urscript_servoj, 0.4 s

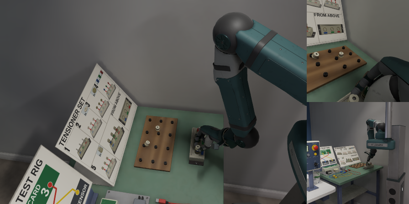R joints 44 69 135 -69 39, 348 -232 938, 43 12 -90, 27 -96 0, 3, tips 9 34 123, 17 59 125, 7 45 63. Torso joints 887. Camera 476 310 1824, 4 -66 -75, -100 1 -6
servoj([0.7672, 1.2048, 2.3638, -1.1995, 0.6872])
rq_move(247)
set_thumb([0.009, 0.034, 0.123])
set_index([0.017, 0.059, 0.125])
set_middle([0.007, 0.045, 0.063])
set_torso([0.887])

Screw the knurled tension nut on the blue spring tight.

servoj([0.7788, 1.2481, 2.3595, -1.2814, 0.7721])
rq_move(255)
set_thumb([0.025, 0.054, 0.116])
set_index([0.018, 0.045, 0.120])
set_middle([0.007, 0.044, 0.063])
